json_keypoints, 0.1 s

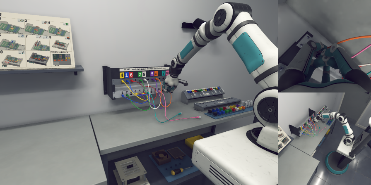R 772 -133 1022, 48 -12 -87, 24 97 0, 7, tips 0 -1 138, -15 5 113, 8 12 141, -3 19 144, 21 8 89. Base. Camera -106 509 1308, 88 -40 -27, -41 -91 2
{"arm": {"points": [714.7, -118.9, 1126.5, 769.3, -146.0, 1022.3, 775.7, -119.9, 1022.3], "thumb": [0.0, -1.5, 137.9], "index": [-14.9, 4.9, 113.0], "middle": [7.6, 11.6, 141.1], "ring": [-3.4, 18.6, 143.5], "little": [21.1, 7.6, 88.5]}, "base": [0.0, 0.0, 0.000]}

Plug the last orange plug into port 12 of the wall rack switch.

{"arm": {"points": [723.1, -118.4, 1130.0, 781.3, -141.6, 1027.2, 786.1, -122.1, 1027.4], "thumb": [0.0, 18.3, 118.1], "index": [-19.2, 5.8, 106.6], "middle": [-1.8, -3.0, 129.2], "ring": [-2.2, 1.0, 133.9], "little": [20.3, 6.3, 93.0]}, "base": [0.1, 0.0, 0.000]}
